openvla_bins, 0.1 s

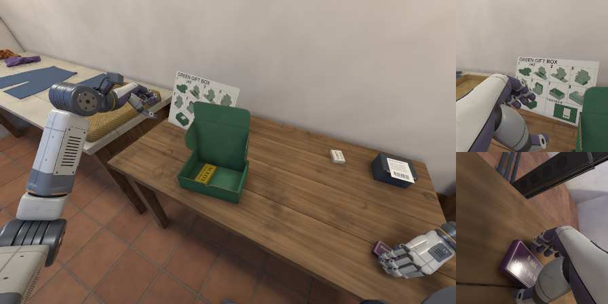R 519 332 547, -22 47 85, -76 47 -45, 73, tips 15 4 125, 21 92 126, 4 93 125, -12 92 121, -28 94 107. L -253 -152 600, 51 33 79, 16 87 -47, 58, tips 15 -10 124, 21 -83 126, 4 -83 125, -13 -83 122, -28 -86 109. Base. Head -7 45. Camera 640, 0 -71 -70

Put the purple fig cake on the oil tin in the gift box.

128 128 128 128 128 128 195 128 126 128 128 128 128 128 128 128 128 128 128 128 128 128 128 128 128 128 128 128 155 128 128 128 128 128 128 128 128 128 128 128 128 128 128 128 128 128 128 128 128
